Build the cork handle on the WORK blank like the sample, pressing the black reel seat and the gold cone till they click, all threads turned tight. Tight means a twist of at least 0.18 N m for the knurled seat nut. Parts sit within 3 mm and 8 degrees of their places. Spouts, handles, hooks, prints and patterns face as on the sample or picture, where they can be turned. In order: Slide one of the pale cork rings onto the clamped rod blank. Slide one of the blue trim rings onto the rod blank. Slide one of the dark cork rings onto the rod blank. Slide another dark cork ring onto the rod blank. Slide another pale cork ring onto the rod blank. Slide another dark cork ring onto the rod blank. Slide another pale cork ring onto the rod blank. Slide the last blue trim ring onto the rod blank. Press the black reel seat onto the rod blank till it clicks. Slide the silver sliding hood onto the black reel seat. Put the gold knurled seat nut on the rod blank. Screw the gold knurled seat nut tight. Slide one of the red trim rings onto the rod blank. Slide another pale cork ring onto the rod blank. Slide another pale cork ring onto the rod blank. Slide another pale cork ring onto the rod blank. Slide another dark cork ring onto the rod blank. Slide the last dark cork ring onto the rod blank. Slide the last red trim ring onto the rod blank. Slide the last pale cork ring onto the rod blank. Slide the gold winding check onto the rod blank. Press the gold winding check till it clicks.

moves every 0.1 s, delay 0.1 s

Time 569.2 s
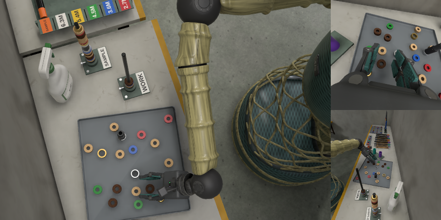C576 R498823270429571499500500600044e532741383

hold
R500500501
hold
hold
R500506500
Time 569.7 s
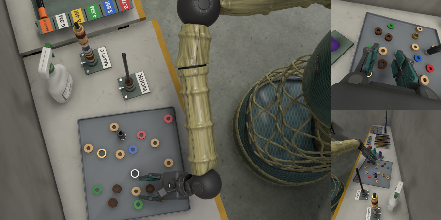C576 R498823269429571499499501600044e532742383

R500513500
R500515500
R500512500
R501508500
R501504500
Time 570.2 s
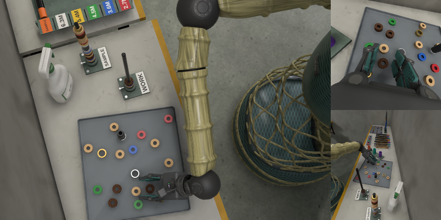C576 R498829269429571499499501600044e532745382

hold
R500500499
hold
R500500500
R500500500500500500460
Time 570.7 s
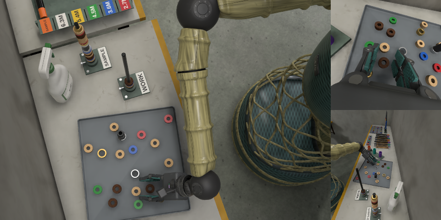C576 R498830269429571499499501600044e532746382

R500500500500500500460
R500500500500500500460
R500500500500500500470
R500498500
R500492501
